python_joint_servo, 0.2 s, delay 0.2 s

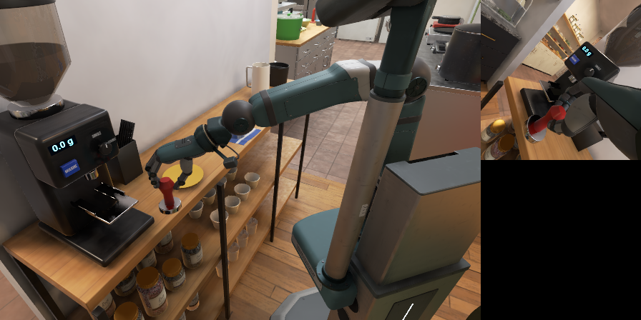R joints -79 -3 110 16 -4, 148 541 132, 10 33 -94, 12 93 34, 29, tips 15 23 124, 21 68 126, 4 68 126. Torso joints 490. Camera -408 518 554, 80 -23 -56, -28 -96 0
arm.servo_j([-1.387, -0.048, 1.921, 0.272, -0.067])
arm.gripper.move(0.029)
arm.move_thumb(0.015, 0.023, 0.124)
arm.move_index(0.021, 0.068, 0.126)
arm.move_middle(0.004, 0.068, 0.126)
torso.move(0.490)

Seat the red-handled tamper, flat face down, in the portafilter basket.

arm.servo_j([-1.204, -0.164, 2.036, 0.272, -0.081])
arm.gripper.move(0.014)
arm.move_thumb(0.017, 0.047, 0.117)
arm.move_index(0.020, 0.053, 0.121)
arm.move_middle(0.004, 0.061, 0.123)
